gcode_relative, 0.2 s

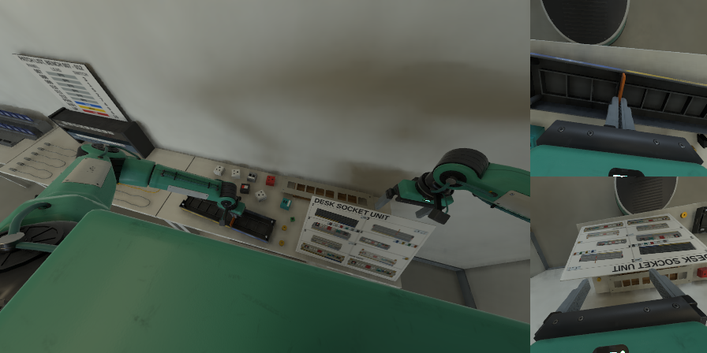R 449 -332 343, -1 0 -100, 0 100 0, 110. L 410 237 59, 0 0 -100, 12 99 0, 3. Base. Head 14 55. Camera 125 17 856, 55 14 -82, 24 -97 0

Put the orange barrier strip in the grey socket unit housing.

T2 G91 G1 X0.0 Y-0.6 Z-1.1 A0.0 B0.0 C0.0 S0.1
